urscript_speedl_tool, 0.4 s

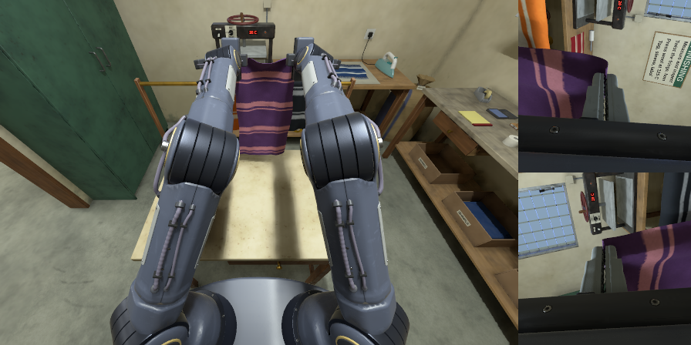R 122 256 727, -7 27 96, 0 96 -27, 2. L -75 257 727, 6 28 96, 0 -96 28, 2. Base. Head 0 50. Camera 1599, 0 77 64, 100 0 0

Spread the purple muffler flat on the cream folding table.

speedl(in_tool([0.004, 0.109, 0.054, -0.13, 0.00, 0.01]), a=5) # right
rq_move(254) # right
speedl(in_tool([0.004, -0.111, 0.055, 0.14, -0.02, 0.00]), a=5) # left
rq_move(255) # left
set_base([0.000, 0.000, 0.000])
set_head([0.00, 0.00])
